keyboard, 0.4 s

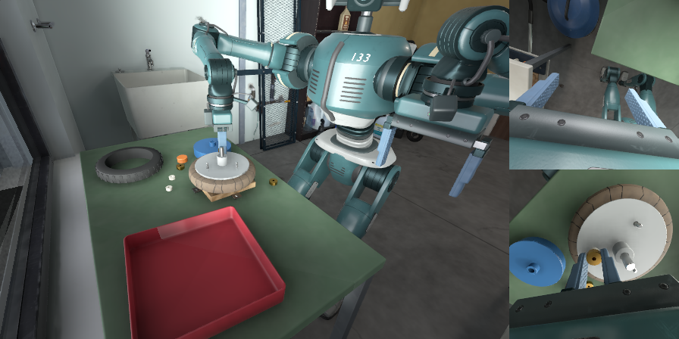R -83 323 653, 0 100 0, 19 1 -98, 22. L 284 216 365, 2 100 0, -64 1 77, 110. Base. Camera 412, 2 52 86, 100 -3 0

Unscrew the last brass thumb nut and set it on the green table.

R> q48 x6
